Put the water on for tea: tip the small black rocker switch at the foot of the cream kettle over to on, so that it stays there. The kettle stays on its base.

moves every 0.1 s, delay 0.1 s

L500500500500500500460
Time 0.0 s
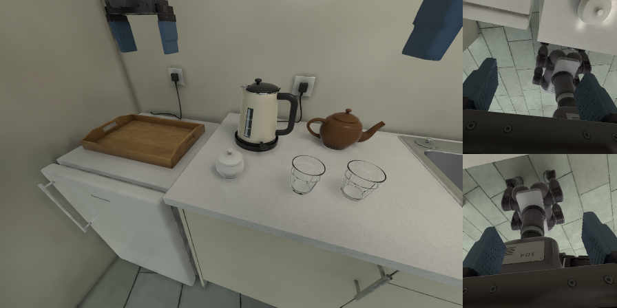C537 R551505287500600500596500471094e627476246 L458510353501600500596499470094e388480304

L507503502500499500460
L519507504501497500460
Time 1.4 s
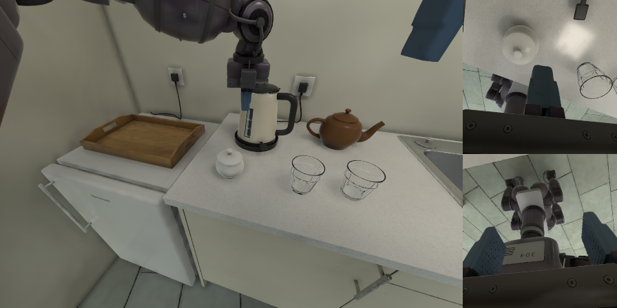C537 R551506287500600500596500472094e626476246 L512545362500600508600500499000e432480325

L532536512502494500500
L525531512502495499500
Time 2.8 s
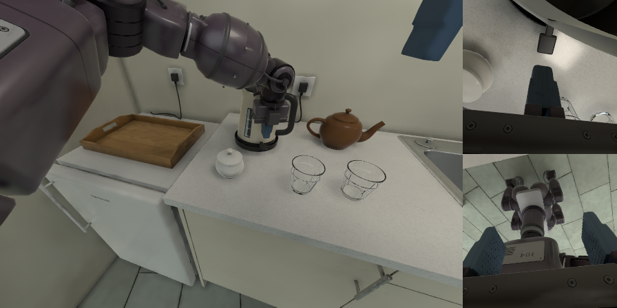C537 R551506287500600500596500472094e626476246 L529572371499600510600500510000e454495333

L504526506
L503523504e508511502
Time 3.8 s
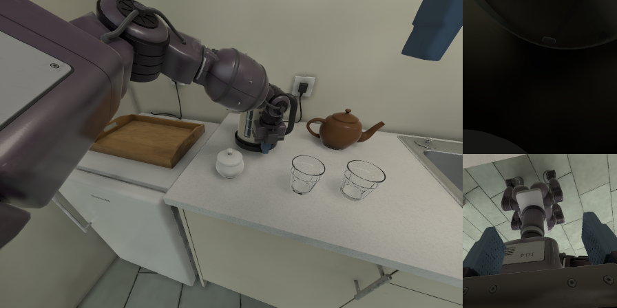C537 R551505287500600500596500472094e627476247 L530588374499599510599500510000e460506336

hold
L500493500
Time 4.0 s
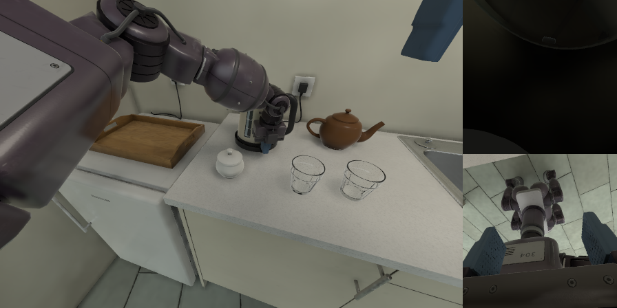C537 R551506287500600500596500472094e627476247 L530588374499599510599500510000e460506336

L500481499500501500540
L501467495500501499540
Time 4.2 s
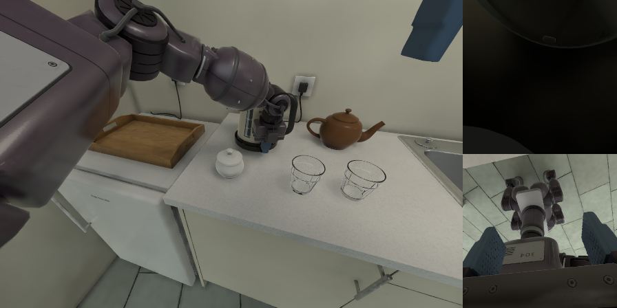C537 R551506287500600500596500472094e626476246 L530586373499599510600500510000e459505335

L501459489500500500540
L501460485500499500540e494473491
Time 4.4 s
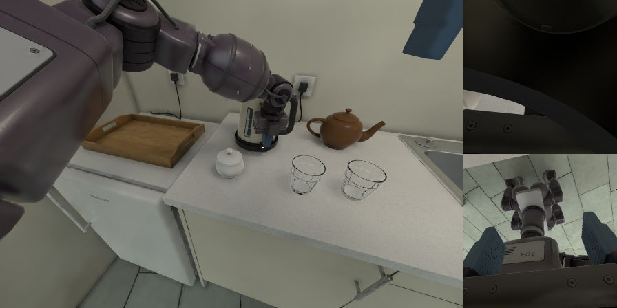C537 R551505287500600500596500472094e626476246 L530578372499599510600500509003e458501335

L502464482500500500540e496472490
L502466478500500500540e494475491
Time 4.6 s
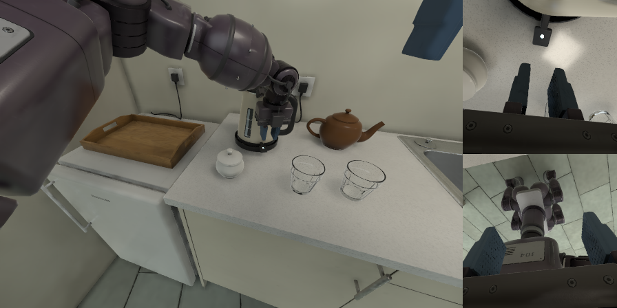C537 R551506287500600500596500471094e627476246 L531569369499599511600500510032e456496333

L502468475499500500540
L502475476499500500540
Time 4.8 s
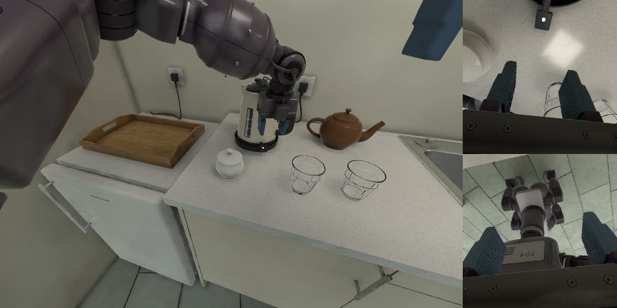C537 R551505287500600500596500472094e626476246 L531562363499599511600500509061e455489330

L502482480
L501492488
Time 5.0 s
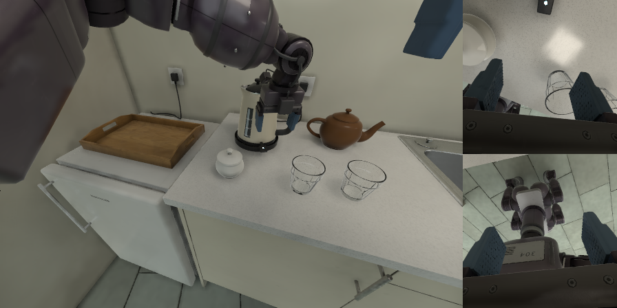C537 R551505287500600500596500472094e627476246 L532556358500599510600500509089e453485329

hold
hold
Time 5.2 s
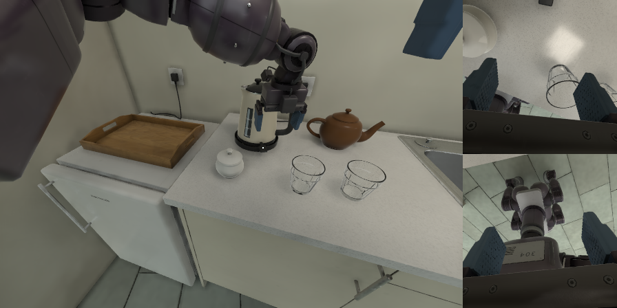C537 R551505287500600500596500472094e626476246 L532555356499599510600500509093e453484328

hold
hold
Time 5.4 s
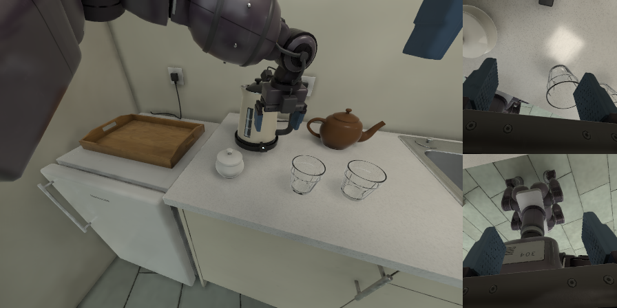C537 R551505287500600500596500472094e626476246 L532555356499599510600500509093e453484328

hold
hold
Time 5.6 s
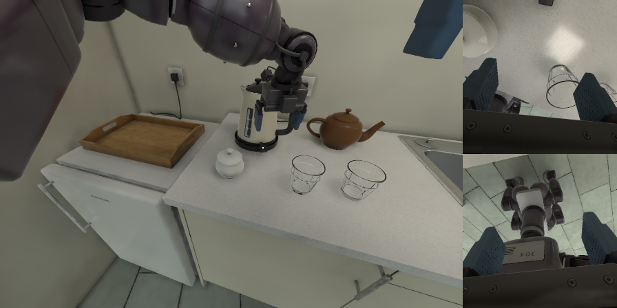C537 R551505287500600500596500472094e626476246 L532555356499599510600500509093e453484328

hold
hold
hold
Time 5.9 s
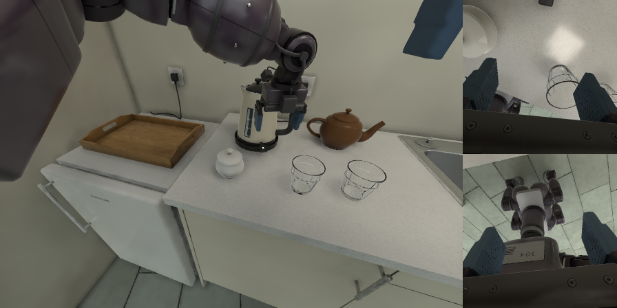C537 R551505287500600500596500472094e626476246 L532555356499600510600500509093e453484328

hold
hold
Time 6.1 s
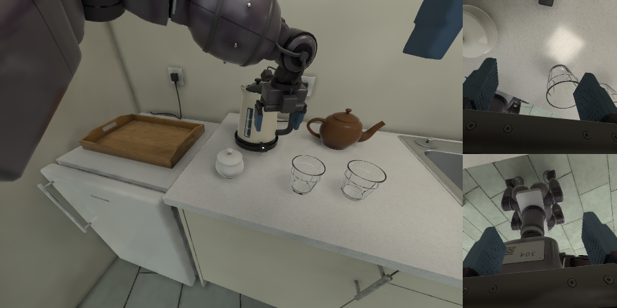C537 R551505287500600500596500472094e626476246 L532555356499599510600500509093e453484328

hold
hold
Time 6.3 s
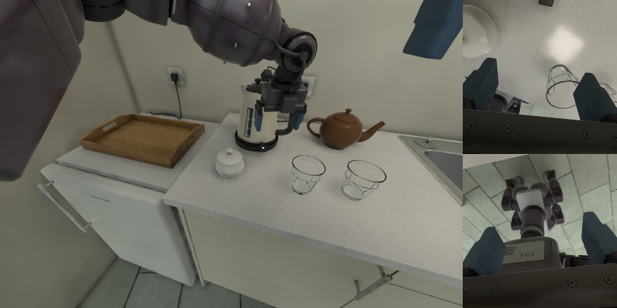C537 R551505287500600500596500472094e626476246 L532555356499599510600500509093e453484328

hold
hold
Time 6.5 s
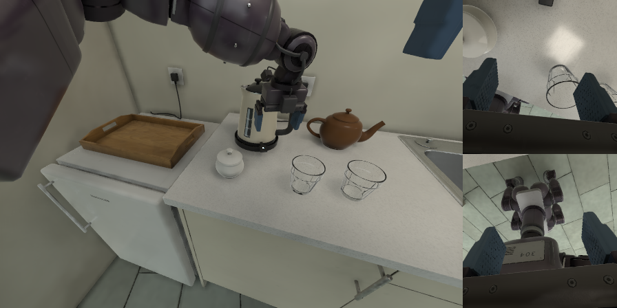C537 R551505287500600500596500472094e626476246 L532555356499599510600500509093e453484328

done
